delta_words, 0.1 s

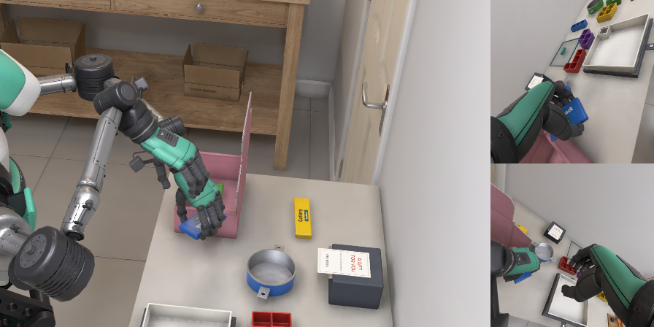R -75 911 1120, 7 100 -1, 99 -7 -14, 42, tips 15 18 125, 21 75 125, 4 76 125, -12 76 122, -27 78 109. L -50 1100 1207, 0 100 -1, -73 1 68, 50, tips 16 -14 124, 21 -79 125, 4 -79 125, -13 -78 121, -27 -76 110. Base. Camera 2095, 3 61 79, 100 -6 0

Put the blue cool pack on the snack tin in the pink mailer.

R right 0t500500500i500500500m500500500r500500500l500500500 L up 13 away 42 ccw 9 tipleft 1 close 15t499482498i500510499m500505499r500503500l500499500 B500500500
